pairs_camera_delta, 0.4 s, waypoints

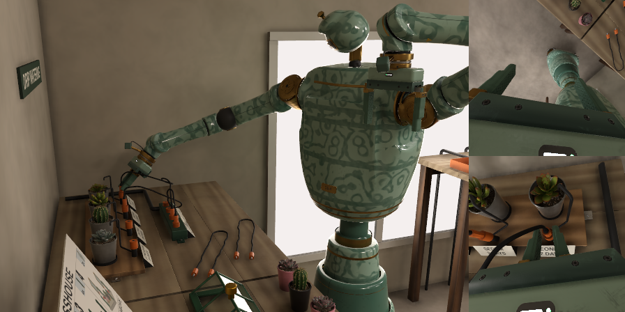R -419 116 1693, -61 78 -13, -47 -22 86, 21. L 354 -77 1014, 1 97 25, -64 -19 74, 110. Base. Camera 613, -1 -97 -25

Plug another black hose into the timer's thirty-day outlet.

R: position x=+0 y=-2 z=+0 rotation rx=+0.2 ry=+0.2 rz=-0.3 grip=+11 | L: position x=+1 y=+0 z=+0 rotation rx=-0.1 ry=+0.3 rz=+0.1 | base forward=+0 left=+0 turn_left=+0.0
